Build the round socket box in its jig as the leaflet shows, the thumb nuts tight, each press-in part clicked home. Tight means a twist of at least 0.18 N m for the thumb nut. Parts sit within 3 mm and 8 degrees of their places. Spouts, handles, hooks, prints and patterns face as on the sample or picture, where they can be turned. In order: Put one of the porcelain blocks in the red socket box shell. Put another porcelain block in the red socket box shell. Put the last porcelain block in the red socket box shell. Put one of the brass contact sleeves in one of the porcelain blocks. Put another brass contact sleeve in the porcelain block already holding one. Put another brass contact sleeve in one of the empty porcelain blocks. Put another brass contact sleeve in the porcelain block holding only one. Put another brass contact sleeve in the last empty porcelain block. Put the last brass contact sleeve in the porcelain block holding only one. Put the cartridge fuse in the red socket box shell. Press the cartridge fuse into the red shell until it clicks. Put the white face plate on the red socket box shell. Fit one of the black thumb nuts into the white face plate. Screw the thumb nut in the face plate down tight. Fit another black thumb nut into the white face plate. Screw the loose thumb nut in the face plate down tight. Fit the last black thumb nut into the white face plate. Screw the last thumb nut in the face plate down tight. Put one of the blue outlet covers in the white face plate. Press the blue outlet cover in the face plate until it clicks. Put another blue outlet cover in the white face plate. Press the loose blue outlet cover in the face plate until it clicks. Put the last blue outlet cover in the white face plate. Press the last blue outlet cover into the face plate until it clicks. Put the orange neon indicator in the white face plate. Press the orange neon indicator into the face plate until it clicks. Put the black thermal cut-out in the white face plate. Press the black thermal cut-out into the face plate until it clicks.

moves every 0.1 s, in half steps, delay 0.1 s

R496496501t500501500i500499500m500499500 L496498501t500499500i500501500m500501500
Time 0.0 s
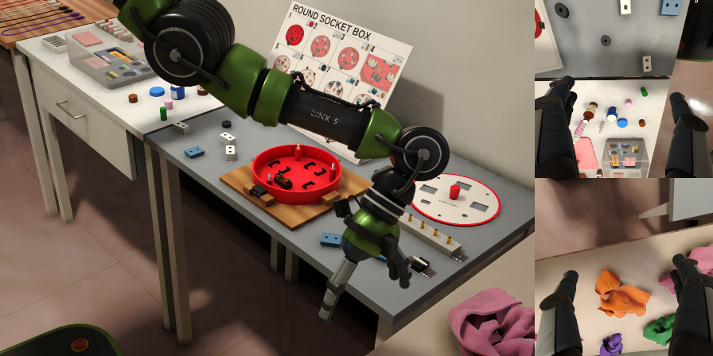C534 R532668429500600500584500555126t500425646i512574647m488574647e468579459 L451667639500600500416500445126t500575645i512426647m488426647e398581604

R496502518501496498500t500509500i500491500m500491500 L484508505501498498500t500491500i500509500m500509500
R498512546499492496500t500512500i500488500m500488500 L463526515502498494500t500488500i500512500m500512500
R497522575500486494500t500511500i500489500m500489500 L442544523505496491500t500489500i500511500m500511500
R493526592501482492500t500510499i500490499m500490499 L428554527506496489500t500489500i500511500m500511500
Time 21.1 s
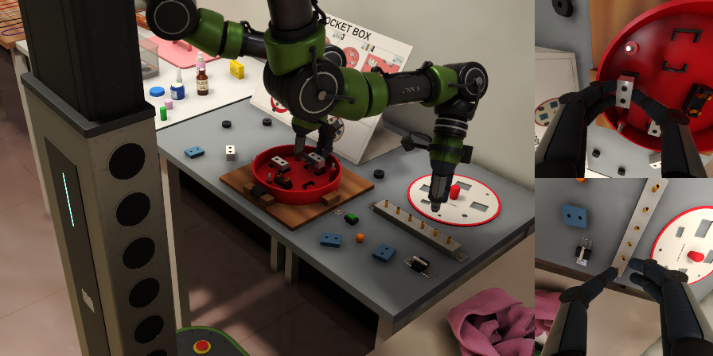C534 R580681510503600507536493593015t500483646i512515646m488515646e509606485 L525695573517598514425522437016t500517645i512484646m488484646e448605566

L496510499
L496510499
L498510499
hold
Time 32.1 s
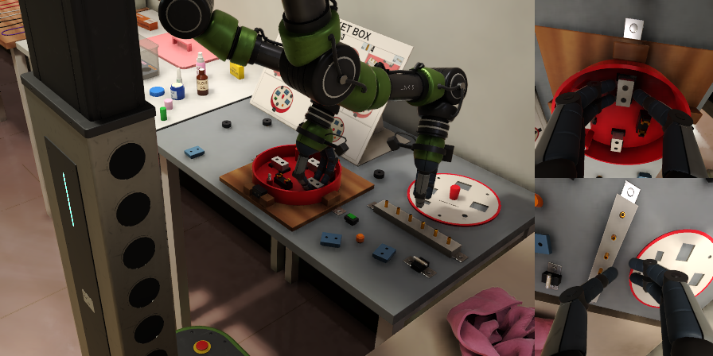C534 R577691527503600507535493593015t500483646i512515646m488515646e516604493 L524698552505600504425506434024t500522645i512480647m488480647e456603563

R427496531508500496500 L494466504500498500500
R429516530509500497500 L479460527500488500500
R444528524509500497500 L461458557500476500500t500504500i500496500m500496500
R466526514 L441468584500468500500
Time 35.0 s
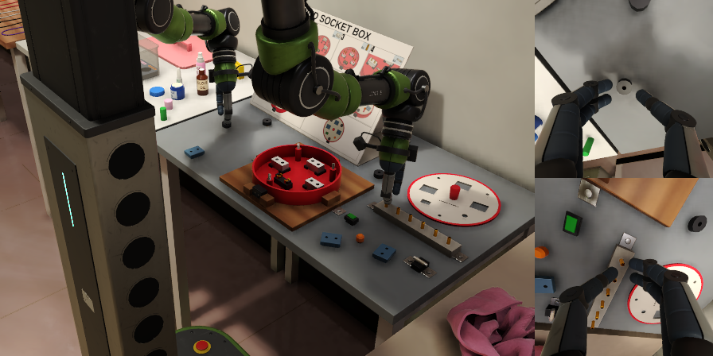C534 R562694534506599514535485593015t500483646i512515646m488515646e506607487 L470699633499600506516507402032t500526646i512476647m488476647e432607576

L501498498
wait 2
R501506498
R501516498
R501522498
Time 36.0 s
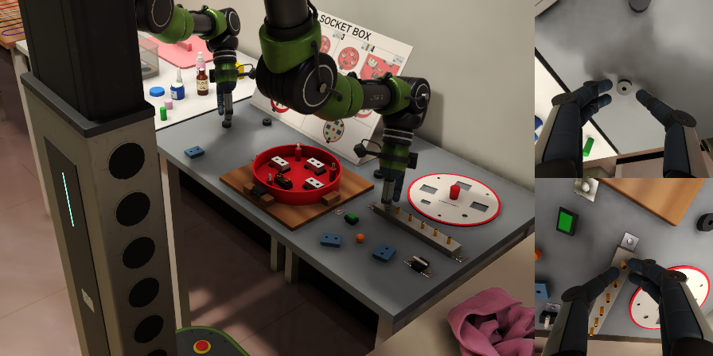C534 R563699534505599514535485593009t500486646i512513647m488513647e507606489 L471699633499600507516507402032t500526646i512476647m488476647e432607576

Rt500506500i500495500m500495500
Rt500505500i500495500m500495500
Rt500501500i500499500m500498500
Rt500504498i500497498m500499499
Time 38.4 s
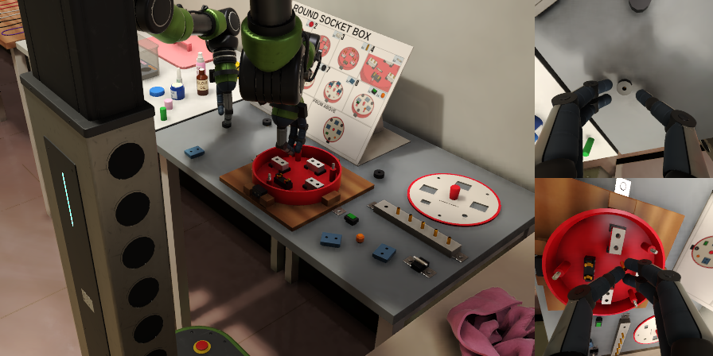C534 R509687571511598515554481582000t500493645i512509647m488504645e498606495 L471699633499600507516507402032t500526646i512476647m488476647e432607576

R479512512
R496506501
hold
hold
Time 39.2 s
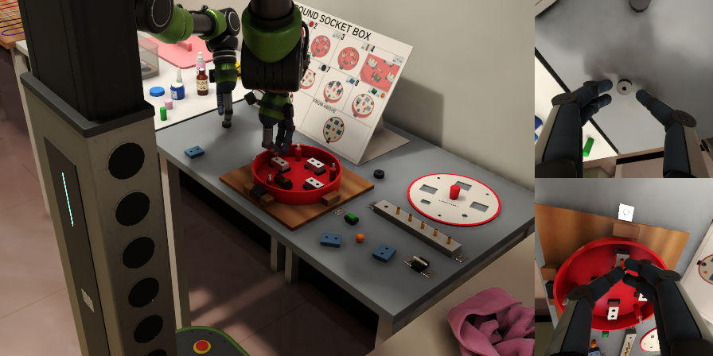C534 R504691575509599512557485581000t500493645i512509647m488504645e498605501 L471699633499600506516507402032t500526646i512476647m488476647e432607576

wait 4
R500500500
R500502500
R500504500
R501506498
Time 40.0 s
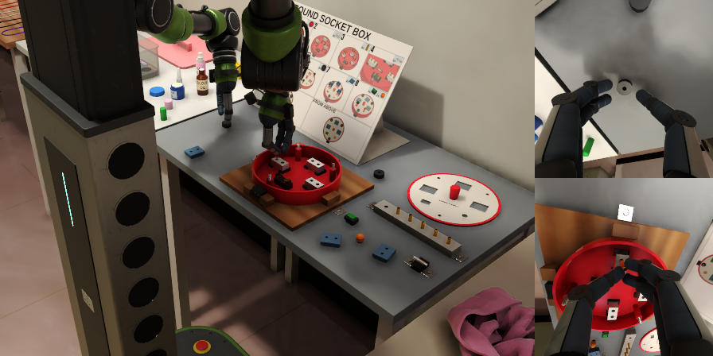C534 R504691575509599512557485581000t500493645i512509647m488504645e498605502 L471699633499600506516507402032t500526646i512476647m488476647e432607576

R501510498
R499510497
R499508497
hold
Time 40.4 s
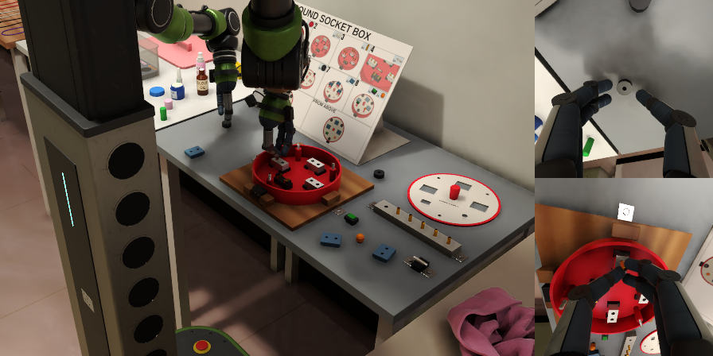C534 R504692575509599512557485581000t500493645i512509647m488504645e498604502 L471699633499600506516507402032t500526646i512476647m488476647e432607576

hold
hold
R501502498
R501504498t500503499i500494497
Rt500501500i500498499
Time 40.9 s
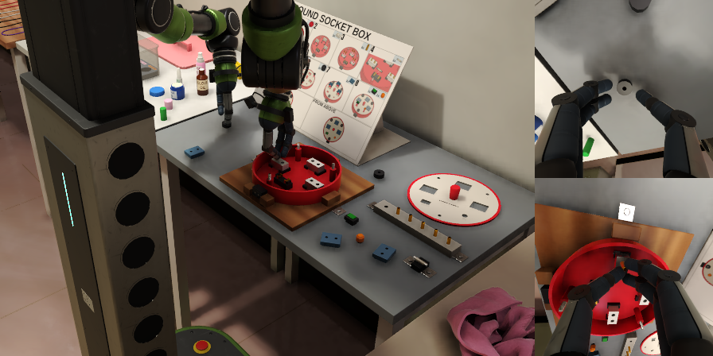C534 R504693575509599512557485581000t500493645i512509647m488504645e498604503 L471699633499600506516507402032t500526646i512476647m488476647e432607576

Rt500499500i500501500m500501500
Rt500498500i500502500m500503500
Rt500497499i500503500m500504500
Rt500496499i500504500m500505500
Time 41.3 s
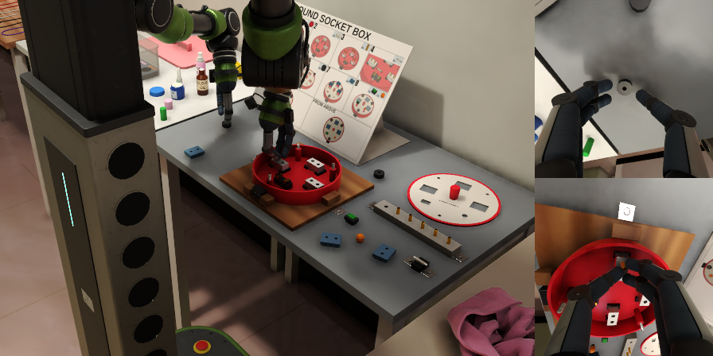C534 R504694575509599512557485581000t500491646i512511647m488505645e498604503 L471699633499600506516507402032t500526646i512476647m488476647e432607576

R499500497t500495500i500504500m500506501
Ri500502499m500506501
hold
Rt500498500m500503501
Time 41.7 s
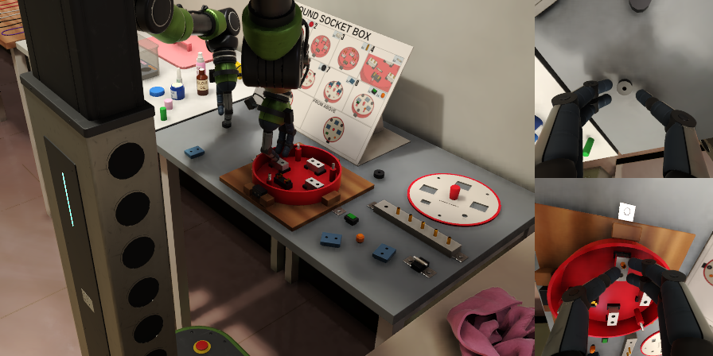C534 R504694575509599512557485581009t500487645i512514647m488511646e498604503 L471699633499600506516507402032t500526646i512476647m488476647e432607576

R501496498
R501486498
R501474492502500501500
R509470461504500499500
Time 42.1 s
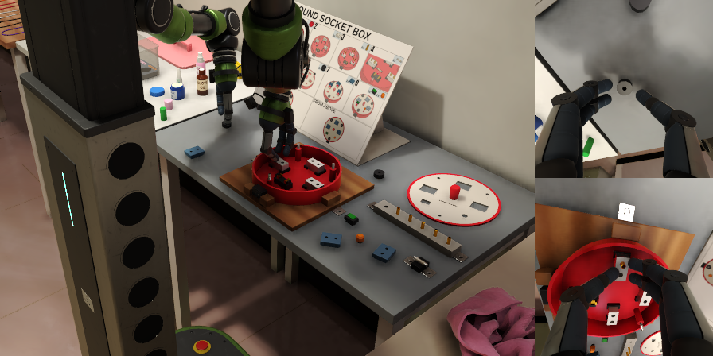C534 R504693575509599512557485581012t500485645i512514646m488514646e498604503 L471699633499600506516507402032t500526646i512476647m488476647e432607576

R520474426506500496500t500499500i500501500m500502500
R538482401508500494500
R556488392508500494500
R572494395508500496500
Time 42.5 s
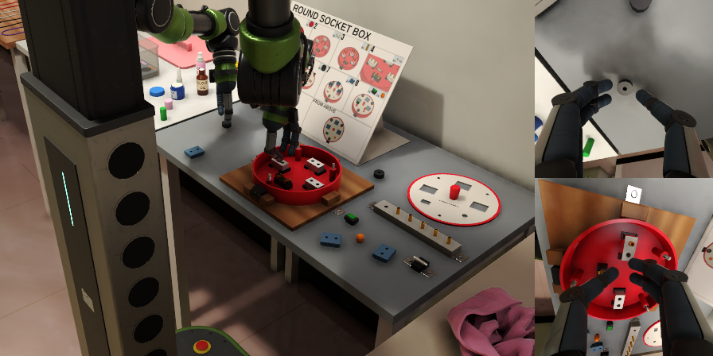C534 R507688565511598516557481580014t500484645i512515646m488515647e497607489 L471699633499600506516507402032t500526646i512476647m488476647e432607576

R580498402506500496500
R588500409
R593502414501500496500
R599504423
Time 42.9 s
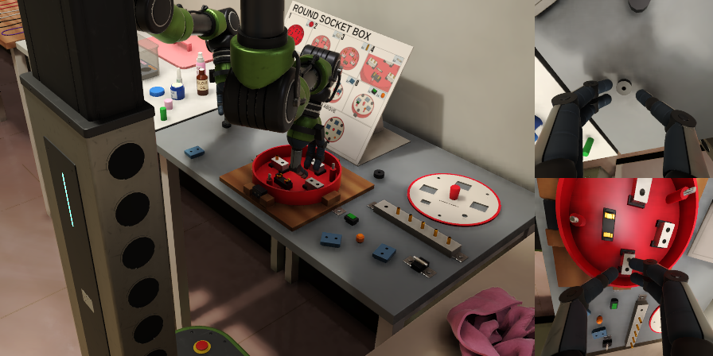C534 R521688547512597520556477579015t500484645i512515646m488516647e493608473 L471699633499600506516507402032t500526646i512476647m488476647e432607576

R603506428
R611508437496500499500
R615510445496500501500
R619512457493500502500
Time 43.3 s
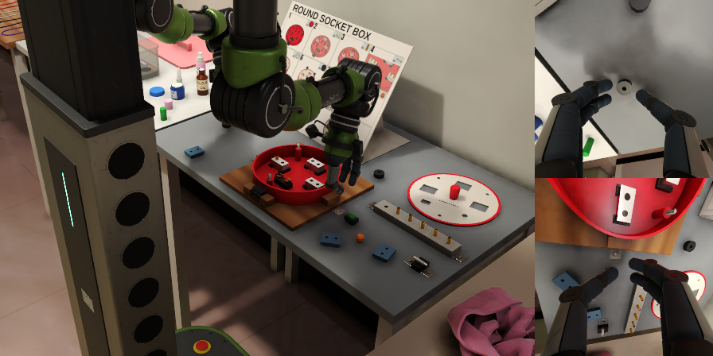C534 R540689534513597520556476579015t500484645i512515646m488516647e490608472 L471699633499600506516507402032t500526646i512476647m488476647e432607576

R619514465492500504500
R609518483491500503500
R589522497491500503500
R558518504493500502500
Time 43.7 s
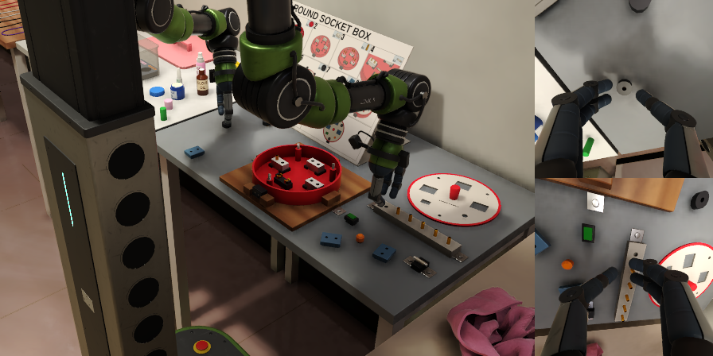C534 R560692527510598516557481580015t500484645i512515646m488516647e500608481 L471699633499600506516507402032t500526646i512476647m488476647e432607576

R527512502
hold
hold
hold
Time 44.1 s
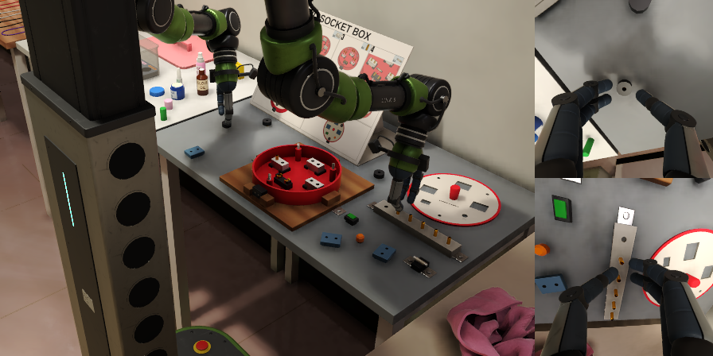C534 R568694528509599513557484581015t500484645i512515646m488516647e507607487 L471699633499600506516507402032t500526646i512476647m488476647e432607576

hold
hold
hold
hold
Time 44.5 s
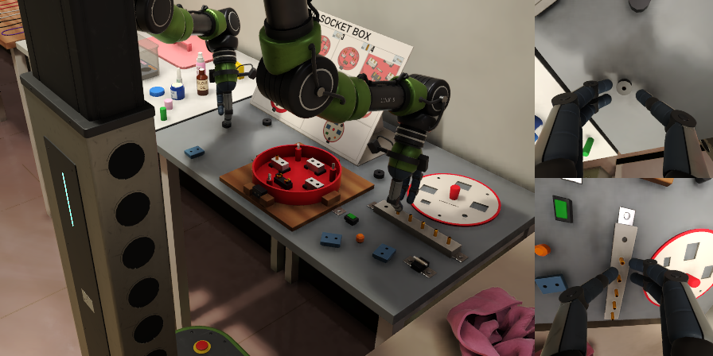C534 R568694528509599513557484581015t500484645i512515646m488516647e507607487 L471699633499600507516507402032t500526646i512476647m488476647e432607576

R498498499
hold
hold
R498506499
R498514499
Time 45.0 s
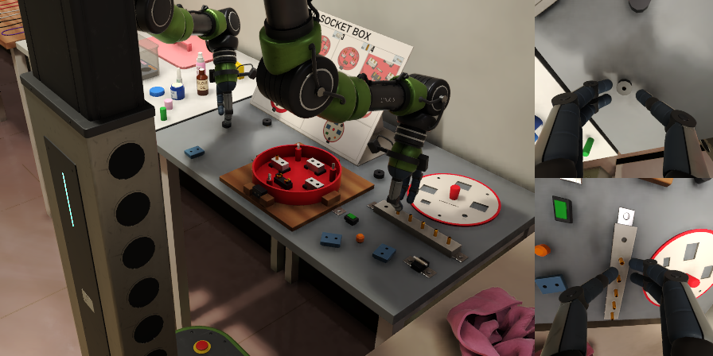C534 R568694528509599513557484581015t500484645i512515646m488516647e507607487 L471699633499600507516507402032t500526646i512476647m488476647e432607576

R498520499
R499522497t500504500i500497500m500496500
R499516497i500496500m500495500
R499510497t500504500m500495500
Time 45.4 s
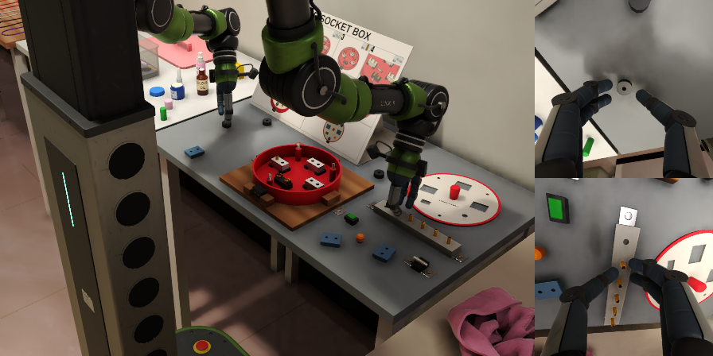C534 R568698528509599513557484581012t500485645i512514646m488514647e508606487 L471699633499600506516507402032t500526646i512476647m488476647e432607576

R500504500t500504500i500496500m500495500
Rt500504500i500496500m500495500
Rt500504500i500496500m500495500
Rt500504500i500496500m500495500
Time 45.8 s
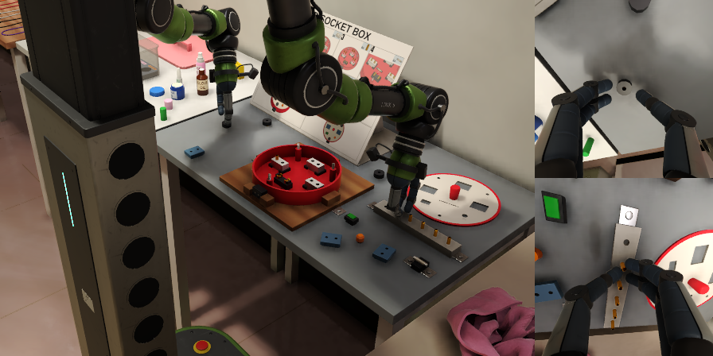C534 R568699528509599513557484581001t500490645i512510647m488508647e509606488 L471699633499600507516507402032t500526646i512476647m488476647e432607576

Rt500501499i500499499m500499499
Rt500504498i500497498m500498498
Ri500496498
R499496497t500505498m500498499
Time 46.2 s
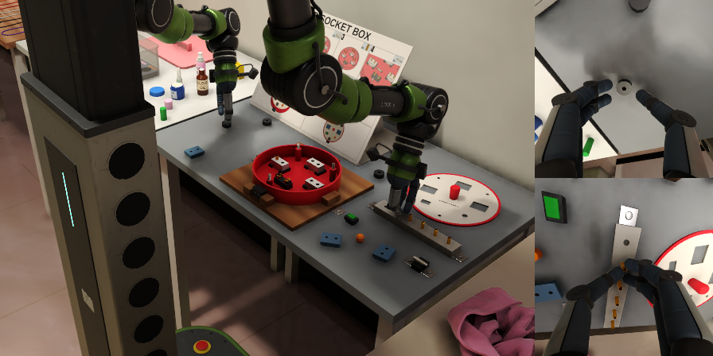C534 R568699528509599513557484581000t500492645i512509646m488505645e509606488 L471699633499600507516507402032t500526646i512476647m488476647e432607576

R499484497t500504499i500495499
R496468501500502500500
R477452513504504501500t500503499
R453442529508506501500i500494498m500499500
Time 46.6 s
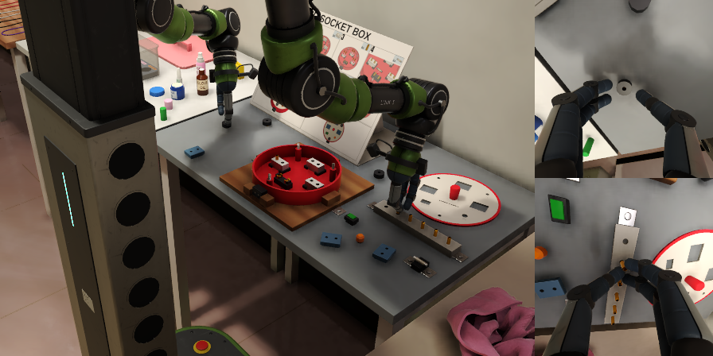C534 R567696528509599513558484580000t500492645i512509647m488504645e508606487 L471699633499600507516507402032t500526646i512476647m488476647e432607576

R429448544513508500500
R417458555513510500500
R408470563510510501500
R406476564508510501500
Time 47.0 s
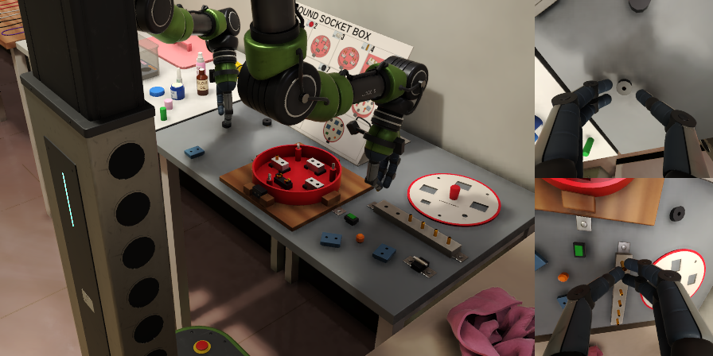C534 R555687537510598519562479576000t500492645i512509647m488504645e500608482 L471699633499600507516507402032t500526646i512476647m488476647e432607576

R405482566508508501500
R405486566506510502500
R403490565503510503500
R403494565499510502500
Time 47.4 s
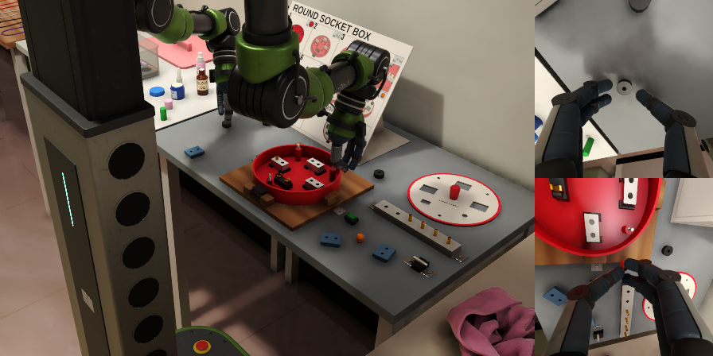C534 R538684549511597522566476571000t500492645i512509647m488504645e496608479 L471699633499600507516507402032t500526646i512476647m488476647e432607576

R403498567497510501500
R404502568495510503500
R404508568493512502500
R408516565491512503500
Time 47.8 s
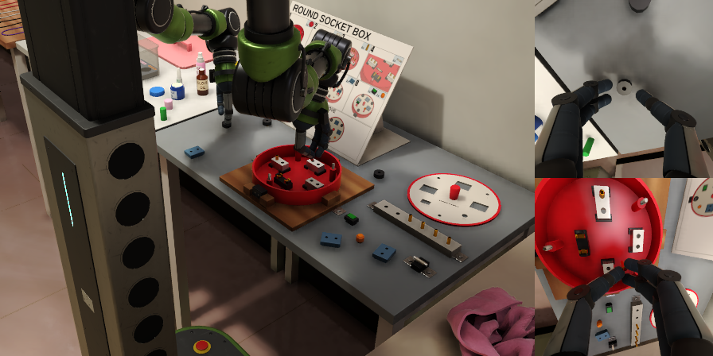C534 R521683561512598518571478567000t500492645i512509647m488504645e497608482 L471699633499600507516507402032t500526646i512476647m488476647e432607576

R421528554489512503500
R441536540488510505500
R467530523492508504500
R487518508
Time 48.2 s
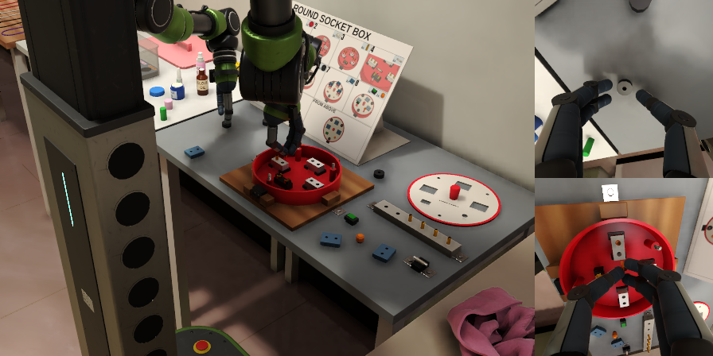C534 R507689571512599510576484564000t500492645i512509647m488504645e498606493 L471699633499600506516507402032t500526646i512476647m488476647e432607576

R496508501
hold
R501500498
hold
